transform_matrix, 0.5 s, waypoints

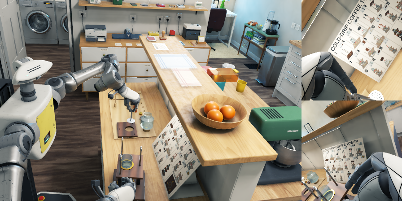R 524 -361 1090, -29 82 -50, 94 33 0, 19, tips 16 33 134, 25 69 135, 6 68 135, -11 69 131. L 534 194 1072, 1 27 -96, -100 4 1, 0, tips 17 -41 134, 17 -60 136, 7 -49 68, -11 -47 60. Base. Camera 591 -1080 1888, 3 86 -50, 100 1 8
right matrix: -0.160 0.945 -0.286 0.524 0.470 0.328 0.820 -0.361 0.868 -0.003 -0.496 1.090; gripper: 0.019; thumb: 0.016 0.033 0.134; index: 0.025 0.069 0.135; middle: 0.006 0.068 0.135; ring: -0.011 0.069 0.131
left matrix: -0.044 -0.999 0.007 0.534 -0.961 0.044 0.272 0.194 -0.272 0.005 -0.962 1.072; gripper: 0.000; thumb: 0.017 -0.041 0.134; index: 0.017 -0.060 0.136; middle: 0.007 -0.049 0.068; ring: -0.011 -0.047 0.060
base: 0.000 0.000 0.000

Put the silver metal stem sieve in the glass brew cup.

right matrix: -0.161 0.945 -0.285 0.524 0.469 0.327 0.820 -0.361 0.868 -0.002 -0.496 1.090; index: 0.025 0.068 0.136
left matrix: -0.538 -0.831 0.141 0.548 -0.802 0.556 0.218 0.008 -0.259 0.004 -0.966 1.095; thumb: 0.018 -0.050 0.131; index: 0.019 -0.051 0.133
